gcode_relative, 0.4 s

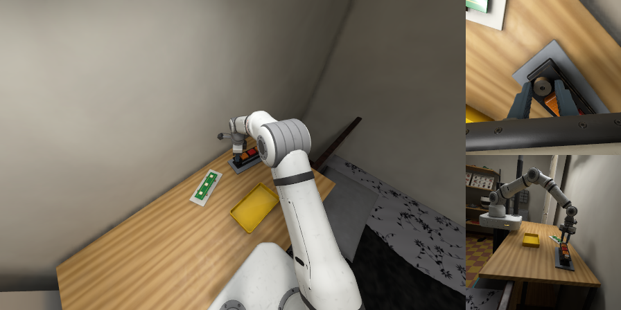R 385 574 965, 0 -1 -100, 73 68 -1, 32. Base. Head 45 50. Camera -22 205 1633, 46 45 -77, 71 -71 0

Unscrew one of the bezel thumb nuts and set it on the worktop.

G91 G1 X-0.2 Y-0.2 Z-0.8 A0.1 B-0.3 C-13.5 S19.9
